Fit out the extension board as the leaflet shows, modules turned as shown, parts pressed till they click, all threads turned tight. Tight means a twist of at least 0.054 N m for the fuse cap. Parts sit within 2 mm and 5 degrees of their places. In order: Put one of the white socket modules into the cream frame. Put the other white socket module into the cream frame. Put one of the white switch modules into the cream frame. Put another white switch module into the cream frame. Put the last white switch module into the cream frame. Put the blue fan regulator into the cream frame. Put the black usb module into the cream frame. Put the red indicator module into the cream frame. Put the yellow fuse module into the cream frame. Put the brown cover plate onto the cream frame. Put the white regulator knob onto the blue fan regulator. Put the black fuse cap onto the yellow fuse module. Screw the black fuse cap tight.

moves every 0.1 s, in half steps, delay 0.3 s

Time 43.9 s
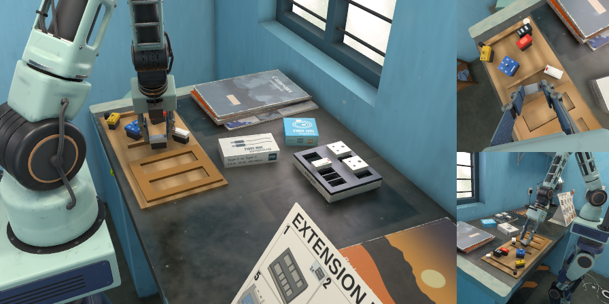C535 R457660498493592539598500518043e465520428

R544462496500498500500
R569480490500496500500
R599492484501494503500
R627498479502492501500e599546434
R643502477500492500500e597556430
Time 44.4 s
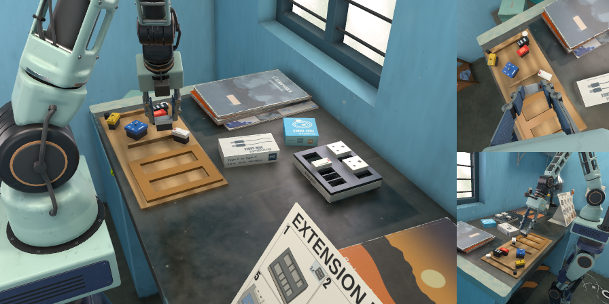C535 R463646497493592539598499519043e470516412

R650502477500494500500
R651502475501494498500
R652502474501492498500
R652502474499492497500
R653502476499492497500
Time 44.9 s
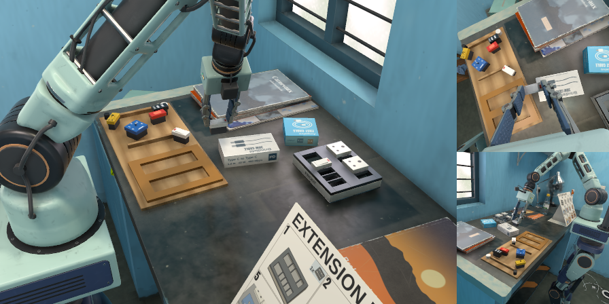C535 R503645490488592539596501527043e498532392

R653502476499492497500
R651502475500494500500
R643502477501494498500
R633502480499494497500
R611506485499496497500
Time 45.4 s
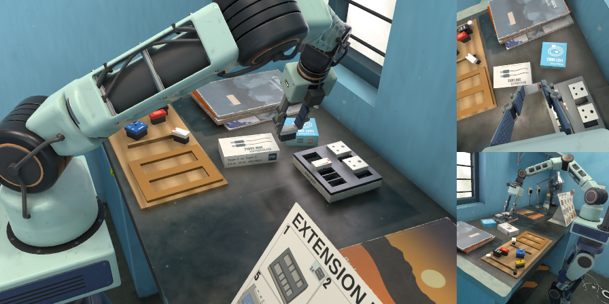C535 R545645483485591537594501535043e512552386

R583512490499496497500
R551522495
R529528500
R511526502
R502520504e504516498
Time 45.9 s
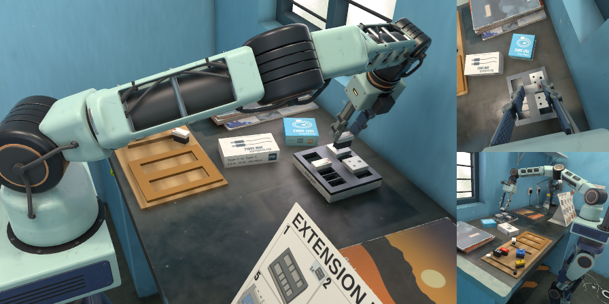C535 R570647478483591537592501539043e518567393

hold
R500502500
hold
hold
hold
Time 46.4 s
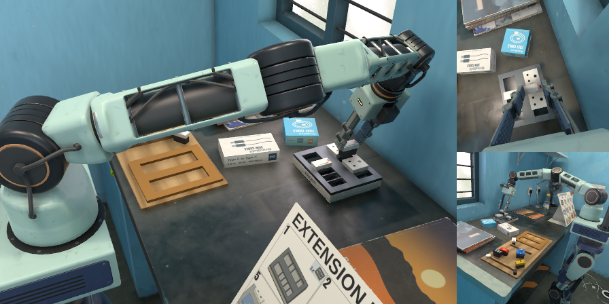C535 R573653478484592537592500539043e520573395

R500504500
R500506500
R500510500
R500510500
R499512502
R500512500
R500512500
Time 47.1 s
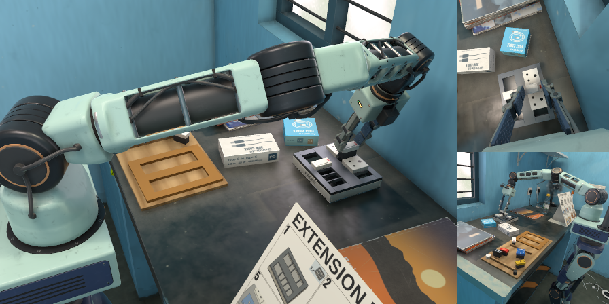C535 R573654478484592537592500539043e520573395

R500512500
R500512500
R500512500
R500512500
R498516499
